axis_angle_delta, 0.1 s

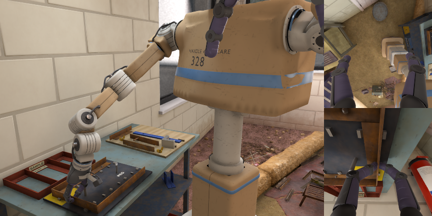R 472 -290 878, 16 -32 -93, 92 40 1, 0, tips 0 -6 145, 0 6 145. L 424 331 1388, 0 0 -100, 0 -100 0, 126, tips 0 75 146, 0 -74 147. Base. Camera 703 485 1391, -61 -75 -25, -77 64 -1

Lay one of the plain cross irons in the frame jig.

right position: 0.0 -0.2 -0.3; rotation: 0.18 0.72 -0.67 0.1; thumb: 0.0 2.8 -1.9; index: 0.0 -4.0 -3.1
left position: 0.1 0.0 -0.1; rotation: 0.60 0.80 -0.05 0.1
base: 0.0 0.0 0.0
